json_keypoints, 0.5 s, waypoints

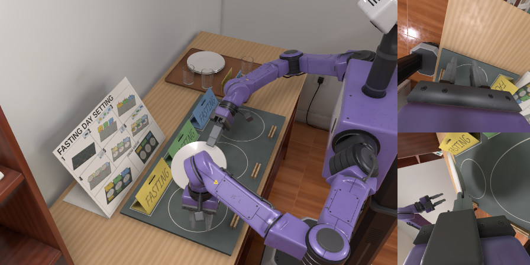R 505 126 151, 16 84 -52, -9 -52 -85, 4. L 427 448 163, -4 10 -99, 99 11 -3, 32. Base. Camera 228 1014 1094, 25 -68 -69, -94 -34 0
{"right": {"points": [486.3, 25.2, 213.6, 506.0, 131.7, 160.8, 504.0, 119.6, 140.7]}, "left": {"points": [432.0, 435.9, 282.7, 452.6, 450.8, 162.5, 400.7, 445.1, 164.3]}, "base": [0.0, 0.0, 0.000]}

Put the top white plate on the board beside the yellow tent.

{"right": {"points": [481.3, 104.6, 147.1, 487.5, 212.6, 94.1, 487.2, 202.3, 77.0]}, "left": {"points": [431.7, 435.8, 282.9, 452.3, 450.6, 162.7, 400.4, 444.9, 164.5]}}
